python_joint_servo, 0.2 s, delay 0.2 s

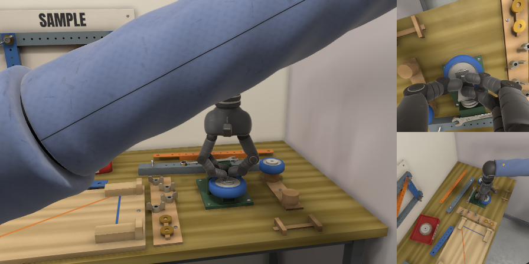R joints 25 119 -30 120 -74 20 46, 419 -713 71, 1 -1 -100, 44 90 -1, 0, tips 0 -12 158, 15 12 160, -15 7 159. Torso joints 466. Base. Camera -316 -415 434, 91 -28 -30, -30 -96 -2
arm.servo_j([0.438, 2.078, -0.524, 2.094, -1.298, 0.352, 0.794])
arm.gripper.move(0.000)
arm.move_thumb(0.000, -0.012, 0.158)
arm.move_index(0.015, 0.012, 0.160)
arm.move_middle(-0.015, 0.007, 0.159)
torso.move(0.466)
base.move(0.000, 0.000, 0.000)

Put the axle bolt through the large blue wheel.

arm.servo_j([0.421, 2.088, -0.522, 2.094, -1.302, 0.348, 1.555])
arm.move_thumb(0.000, -0.011, 0.157)
arm.move_index(0.015, 0.007, 0.158)
arm.move_middle(-0.015, 0.006, 0.159)
torso.move(0.465)
